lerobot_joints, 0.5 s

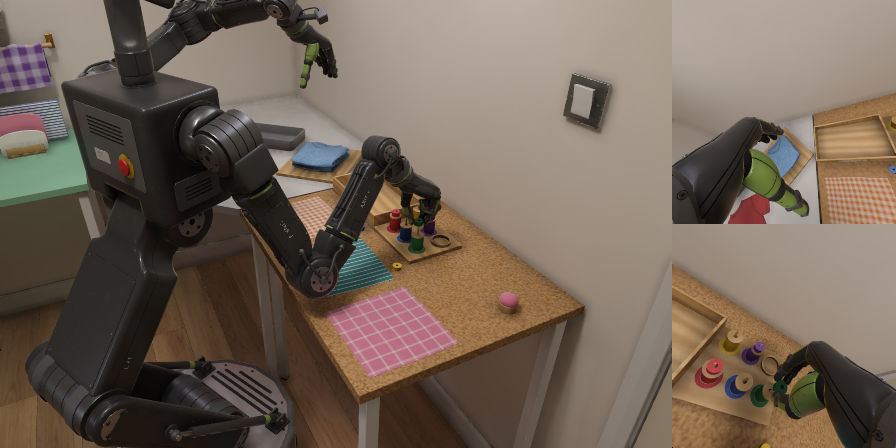R joints 12 20 16 122 3 -102 21, 433 -402 98, 2 -1 -100, 82 -57 2, 14, tips 15 30 124, 24 57 126, 6 60 125, -10 42 59, -22 41 53. L joints 111 6 -80 88 73 -98 79, 480 -64 366, 0 0 -100, -100 0 0, 96, tips 15 12 123, 21 -106 124, 4 -106 125, -13 -107 122, -28 -104 102. Torso joints 398. Base. Camera -513 -910 731, 66 53 -52, 62 -78 -1
{"right_j1.pos": 12.2, "right_j2.pos": 19.5, "right_j3.pos": 15.8, "right_j4.pos": 121.8, "right_j5.pos": 3.0, "right_j6.pos": -102.4, "right_j7.pos": 20.8, "right_grip.pos": 14, "right_thumb_x.pos": 15.2, "right_thumb_y.pos": 30.1, "right_thumb_z.pos": 124.1, "right_index_x.pos": 23.9, "right_index_y.pos": 57.1, "right_index_z.pos": 125.6, "right_middle_x.pos": 6.0, "right_middle_y.pos": 60.4, "right_middle_z.pos": 125.2, "right_ring_x.pos": -9.7, "right_ring_y.pos": 41.7, "right_ring_z.pos": 58.6, "right_little_x.pos": -21.6, "right_little_y.pos": 40.5, "right_little_z.pos": 53.1, "left_j1.pos": 110.7, "left_j2.pos": 6.5, "left_j3.pos": -79.6, "left_j4.pos": 88.5, "left_j5.pos": 73.4, "left_j6.pos": -97.8, "left_j7.pos": 79.4, "left_grip.pos": 100, "left_thumb_x.pos": 15.1, "left_thumb_y.pos": 12.0, "left_thumb_z.pos": 123.1, "left_index_x.pos": 21.1, "left_index_y.pos": -105.7, "left_index_z.pos": 124.2, "left_middle_x.pos": 4.0, "left_middle_y.pos": -106.2, "left_middle_z.pos": 125.3, "left_ring_x.pos": -12.5, "left_ring_y.pos": -106.9, "left_ring_z.pos": 121.6, "left_little_x.pos": -28.1, "left_little_y.pos": -104.4, "left_little_z.pos": 102.2, "t1.pos": 397.9, "forward.pos": 0.0, "left.pos": 0.0, "turn_left.pos": 0.0}

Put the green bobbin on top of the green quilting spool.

{"right_j1.pos": 11.7, "right_j2.pos": 19.3, "right_j3.pos": 15.7, "right_j4.pos": 121.8, "right_j5.pos": 2.7, "right_j6.pos": -101.5, "right_j7.pos": 21.0, "right_grip.pos": 0, "right_thumb_x.pos": 15.2, "right_thumb_y.pos": 34.4, "right_thumb_z.pos": 123.0, "right_index_x.pos": 23.1, "right_index_y.pos": 54.7, "right_index_z.pos": 124.2, "right_middle_x.pos": 5.9, "right_middle_y.pos": 57.4, "right_middle_z.pos": 124.2, "right_ring_x.pos": -9.9, "right_ring_y.pos": 42.3, "right_ring_z.pos": 57.8, "right_little_x.pos": -21.7, "right_little_y.pos": 41.4, "right_little_z.pos": 52.8, "left_j1.pos": 110.7, "left_j2.pos": 6.5, "left_j3.pos": -79.6, "left_j4.pos": 88.5, "left_j5.pos": 73.4, "left_j6.pos": -97.8, "left_j7.pos": 79.4, "left_grip.pos": 100, "left_thumb_x.pos": 15.1, "left_thumb_y.pos": 12.0, "left_thumb_z.pos": 123.1, "left_index_x.pos": 21.1, "left_index_y.pos": -105.7, "left_index_z.pos": 124.2, "left_middle_x.pos": 4.0, "left_middle_y.pos": -106.2, "left_middle_z.pos": 125.3, "left_ring_x.pos": -12.5, "left_ring_y.pos": -106.9, "left_ring_z.pos": 121.6, "left_little_x.pos": -28.1, "left_little_y.pos": -104.4, "left_little_z.pos": 102.2, "t1.pos": 397.9, "forward.pos": 0.0, "left.pos": -0.1, "turn_left.pos": 0.0}
